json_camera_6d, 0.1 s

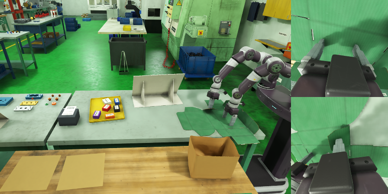R 515 79 1507, -17 96 22, -16 -25 96, 0. L 613 171 1412, -8 87 48, -12 -49 86, 94. Base. Camera 1695, 2 -87 -49
{"right": {"position": [0.515, 0.079, 1.507], "rotation": [-0.973, -0.126, -0.193, -0.158, -0.246, 0.956], "gripper": 0.000}, "left": {"position": [0.613, 0.171, 1.412], "rotation": [-0.990, -0.012, -0.141, -0.118, -0.488, 0.865], "gripper": 0.094}, "base": [0.000, 0.000, 0.000]}

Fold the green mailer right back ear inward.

{"right": {"position": [0.516, 0.101, 1.503], "rotation": [-0.973, -0.130, -0.190, -0.125, -0.397, 0.910], "gripper": 0.001}, "left": {"position": [0.613, 0.180, 1.416], "rotation": [-0.990, -0.021, -0.137, -0.109, -0.492, 0.864], "gripper": 0.094}, "base": [0.000, 0.000, 0.000]}
